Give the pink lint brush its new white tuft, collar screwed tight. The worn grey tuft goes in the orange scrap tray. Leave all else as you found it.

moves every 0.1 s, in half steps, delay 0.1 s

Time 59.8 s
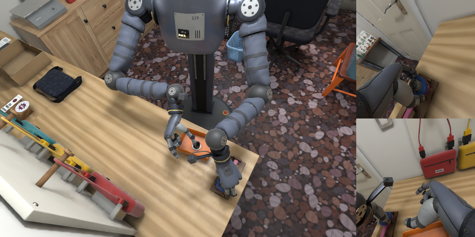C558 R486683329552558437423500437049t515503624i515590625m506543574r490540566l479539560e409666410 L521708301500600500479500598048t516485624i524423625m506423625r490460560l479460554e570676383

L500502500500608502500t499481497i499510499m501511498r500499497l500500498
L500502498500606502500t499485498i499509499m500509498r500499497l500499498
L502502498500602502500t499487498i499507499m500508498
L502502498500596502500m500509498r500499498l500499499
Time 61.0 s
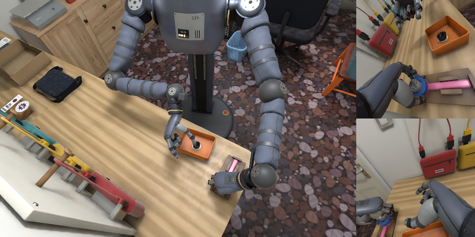C558 R486683329552558437423500437049t515503624i515590625m506543574r490540566l479539560e409666410 L521708301500600500598500481048t515486624i524424625m506423625r490457556l478458551e567653367

L502500500500502500500m500512497
hold
Lt501475495
Lt501485498i499507499m500508498
L500502498500496500500t500497500i500501500m500501500
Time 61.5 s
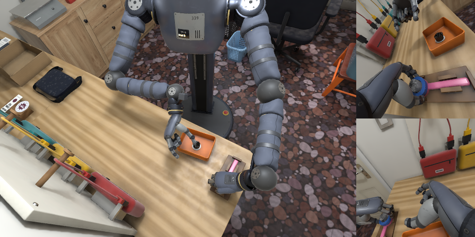C558 R486683329552558437423500437049t515503624i515590625m506543574r490540566l479539560e409666410 L521708301500600500598500480048t514486624i524423625m506423626r490457556l478458551e567653367

Lt500501500i500499500m500499500
L502500500500496500500t500502500i500498500m500498500
L500500500502490500500t500503500i500497500m500497500
L500502498502474500500t500506500i500494500m500494500r500501501l500501501
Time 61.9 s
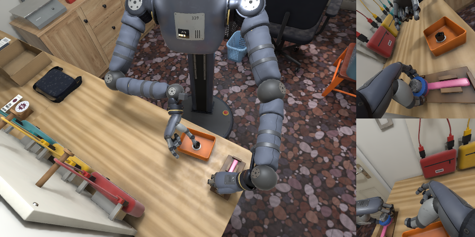C558 R486683329552558437423500437049t515503624i515590625m506543574r490540566l479539560e409666410 L521708301500600500599500483053t515489624i524421625m506420626r490457556l478458551e568654367

L500500498500452500500t500506500i500491500m500492500r500503503
L502500500500424500500i500494500r500502506l501502505
L500498502500406500500t500501500l501501504
L500498502500404502500l501502504
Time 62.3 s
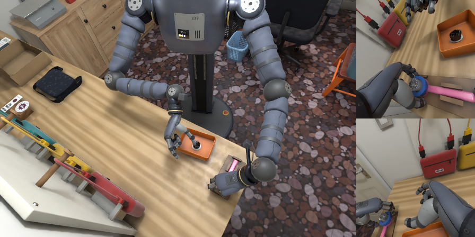C558 R486683329552558437423500437049t515503624i515590625m506543574r490540566l479539560e409666410 L522709300501600500597499526067t515494624i524413625m506412626r490460560l478460554e581663376

L498498502500408502500r500500502l500500504
L496500502500408502500r500500502l500500504e514532531
L496500500500406502500r500500502l500500502
L498500500500400500500r500500502l501500501
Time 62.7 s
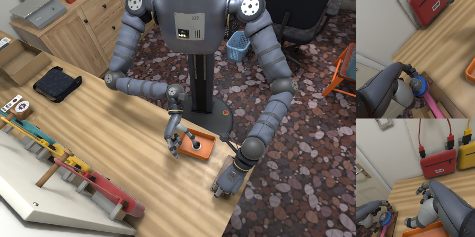C558 R486683329552558437423500437049t515503624i515590625m506543574r490540566l479539560e409666410 L521708301500600500558500582067t514494624i524413625m506412626r490460564l478461559e585669382

L500498500500394500500r500500502
L500500500500392500500m500501500
L500500500502390498500
L500500500502388498500
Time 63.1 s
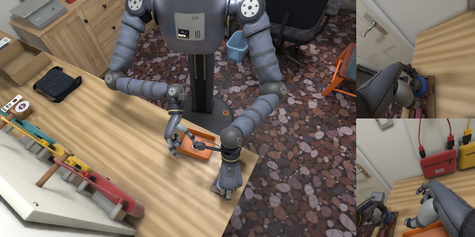C558 R486683329552558437423500437049t515503624i515590625m506543574r490540566l479539560e409666410 L522708300499600499485500599067t514494624i524413625m506412626r490460566l479461559e571675382

L498500500502388498500
L500500502502390498500e390474471
L500500504502390498500
L500500504502396498500
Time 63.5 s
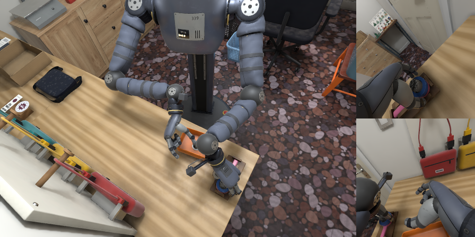C558 R486683329552558437423500437049t515503624i515590625m506543574r490540566l479539560e409666410 L522708300499600499418500557066t514494624i524413625m506413626r490460566l479461559e548671377

L498500504502410500500
L498500504502436500500
L498500504502470498500
hold
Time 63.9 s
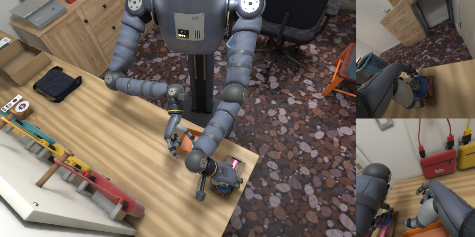C558 R486683329552558437423500437049t515503624i515590625m506543574r490540566l479539560e409666410 L521708301500600500400500503066t514494624i524413625m506413626r490460566l479461559e535660372

hold
hold
L500500500500502500500t501492500i500508500m500508500
L500500498500504500500t501488500i500512500m500512500
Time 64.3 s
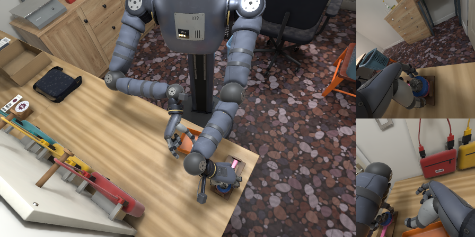C558 R486683329552558437423500437049t515503624i515590625m506543574r490540566l479539560e409666410 L521708301500600500400500503063t515492624i524415625m506414626r490460566l479461559e534660372

L500500498500504500500t500489500i500512500m500512500
L500500500500508500500t500501500i500504500m500504500
L500500500500524502500t501485498i499506499m500506498r500500499l500500499
L498502500500544502500t502468493i498513497m500513495r500500497l500500497
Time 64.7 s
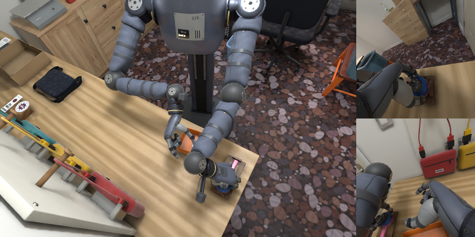C558 R486683329552558437423500437049t515503624i515590625m506543574r490540566l479539560e409666410 L522708301500600500401500512051t515488625i524422626m506422626r490460566l479461559e537663373

L498502498500572500500t504457487i498519496m499518493e571552521
L500500498500596500500r500500497
L502500500500608500500t504457486i498523495m500522493r500500497l501499498
L502502500500610500500l501499498
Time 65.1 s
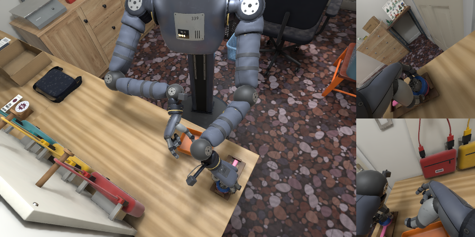C558 R486683329552558437423500437049t515503624i515590625m506543574r490540566l479539560e409666410 L521708300500600500428500569047t515485624i524422625m505422625r490460562l479461556e555674379

L500502500500610500500r500500497l501499498e609512523
L500502500500610500500l500500498
L500502500500610502500r500499497l500500498
L500502500500610502500
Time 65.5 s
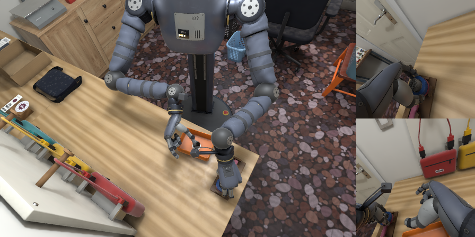C558 R486683329552558437423500437049t515503624i515590625m506543574r490540566l479539560e409666410 L521708300501600500501500600047t515485624i525423625m506422625r490460559l479460553e576674383

L502502500500604502500r500499498l500499498
L502502498500598502500
L502502498500594502500e524458478
L502502498500592500500t505457486r500499499l500499499
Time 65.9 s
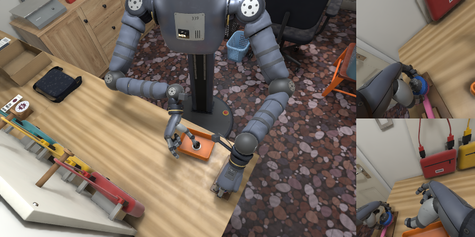C558 R486683329552558437423500437049t515503624i515590625m506543574r490540566l479539560e409666410 L521708301500600500568500573047t515485624i525423625m506422625r490459557l478459552e585667381

L502502496502588500500
L500502498502584500500
L500502498500574502500
L500502498500562500500
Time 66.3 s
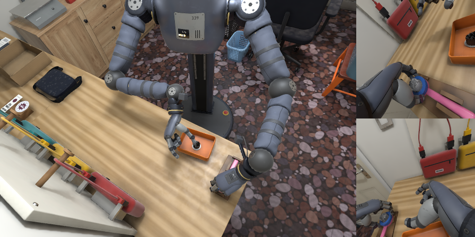C558 R486683329552558437423500437049t515503624i515590625m506543574r490540566l479539560e409666410 L521708301500600500598500521047t516485625i525423625m506423625r490458556l478458551e579661374

L500502500500552500500
L500502500500542500500
L502502500500530498500
L502502500500516498500t500457485r500499500
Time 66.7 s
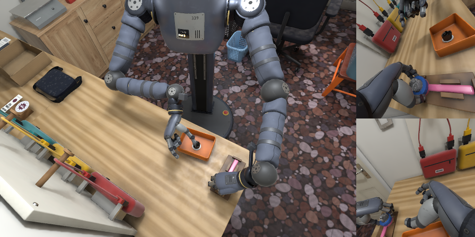C558 R486683329552558437423500437049t515503624i515590625m506543574r490540566l479539560e409666410 L521708301499600500599501490047t519485625i525423625m506423625r490458556l478458551e570655368

hold
hold
L502504500500512498500
L502504500500524498500
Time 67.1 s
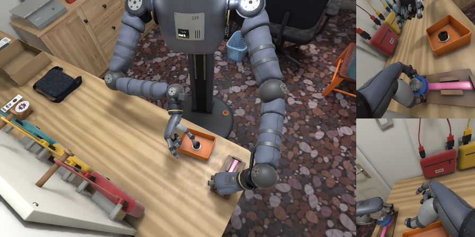C558 R486683329552558437423500437049t515503624i515590625m506543574r490540566l479539560e409666410 L521708301499600500599501484047t519485624i525422625m506423625r490457556l478458551e568654367

L502504500500530498500t498458486
L502504500500532498500
L502504500500530498500
L502504502500526498500e417438480
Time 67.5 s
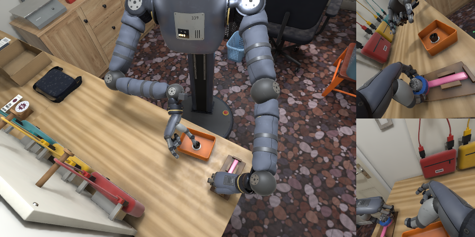C558 R486683329552558437423500437049t515503624i515590625m506543574r490540566l479539560e409666410 L521708300499600500593501464047t519485625i524422625m505424625r490457556l478458551e556646363

L504504504500516498500t497458485m501520494e441452488
hold
Lt494457485m501519494
hold
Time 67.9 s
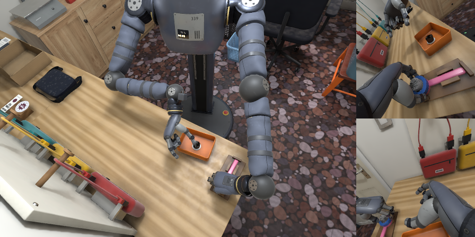C558 R486683329552558437423500437049t515503624i515590625m506543574r490540566l479539560e409667410 L521708300499600500591501459046t520484624i524422625m505424625r490457556l478458551e548639361

Lt495467491i499518496m501514496
L504504504500502498500t497489498i500506499m501505499e520524503
L504502504500500498500t500501500i500499500m500499500e541542511
L506500506500498498500t500502500i500498500m500498500
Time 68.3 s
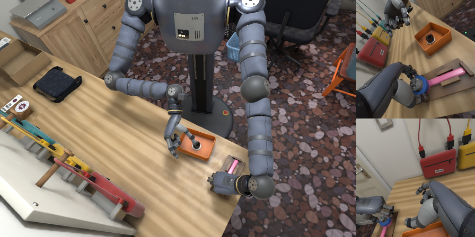C558 R486683329552558437423500437049t515503624i515590625m506543574r490540566l479539560e409667410 L521708300499600500592500460049t521486624i524421625m505423625r490457556l478458551e552644362

L504500506500496500500t499503500i500497500m500497500
L502500504500496500500t500503500i500496500m500497500
L500494500500496500500t498511499i500489500m501489500r500501502l500502504
L500474500t497516499i500482500m501479499r500502506l500501503
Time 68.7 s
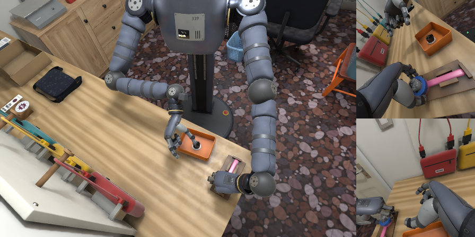C558 R486683329552558437423500437049t515503624i515590625m506543574r490540566l479539560e409667410 L521708301500600500593500463060t520491624i524415625m505417625r490458557l478459552e557648364

L502452500t496515500m501483500r500501504l501502506
L512444507492500501500t497508501i500494500m501492500l501500503
L519448515484500503500t498502500r500500502l500500503
L534460526474502504500t499499500i500501500l500500502
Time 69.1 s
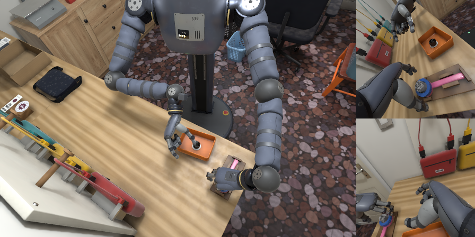C558 R486683329552558437423500437049t515503624i515590625m506543574r490540566l479539560e409667410 L523698302499600494593498463089t516506625i524401626m506401625r490459561l478460557e569652367

L542466531467502508500
L546474535463502508500r500500502
L546474535463502508500l500500501e586538564
L546474535463504508500r500500502
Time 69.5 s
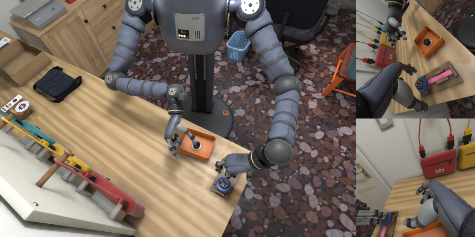C558 R486683329552558437423500437049t515503624i515590625m506543574r490540566l479539560e409666410 L533691308494595468593493463088t515505624i524402625m506401625r490459564l478460558e589662379

L546476535463504508500
L546476535463504508500r500501502l501501501
L546476533463502508500
L544476533463502508500
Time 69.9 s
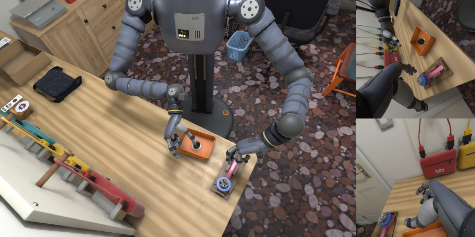C558 R486683329552558437423500437049t515503624i515590625m506543574r490540566l479539560e409666410 L543685314488582444592488464088t515505624i524402625m506401625r490460566l479461560e606665394

L544478533464502506500
L536482526468502504500
L527486520476502504500
L515492511488502503500
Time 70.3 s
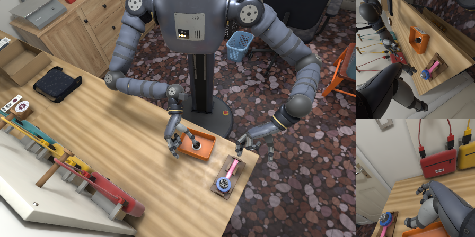C558 R486683329552558437423500437049t515503624i515590625m506543574r490540566l479539560e409666410 L550681320485566426592483466088t515505624i524402625m506401625r490460566l479461560e617664409

hold
L500500500500500500500
hold
hold
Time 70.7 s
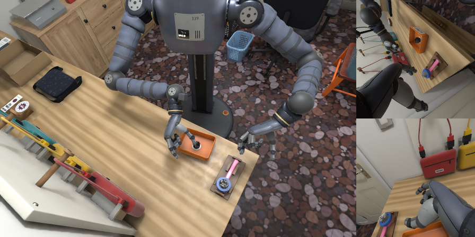C558 R486683329552558437423500437049t515503624i515590625m506543574r490540566l479539560e409666410 L551680320484564425592483466088t515505624i524402625m506401625r490460566l479461560e618663411

hold
hold
hold
hold
hold
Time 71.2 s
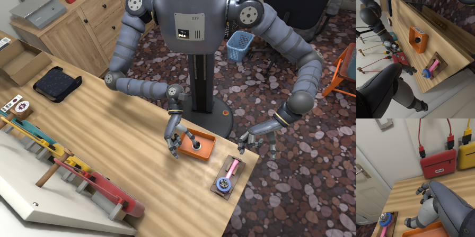C558 R486683329552558437423500437049t515503624i515590625m506543574r490540566l479539560e409666410 L551680320484564425592483466088t515505624i524402625m506401625r490460566l479461560e618663410

hold
L500500500
hold
hold
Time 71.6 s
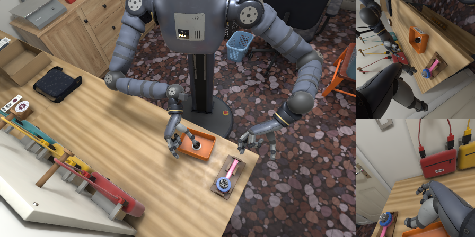C558 R486683329552558437423500437049t515503624i515590625m506543574r490540566l479539560e409666410 L551680320484564425592483466088t515505624i524402625m506401625r490460566l479461560e618664410

done
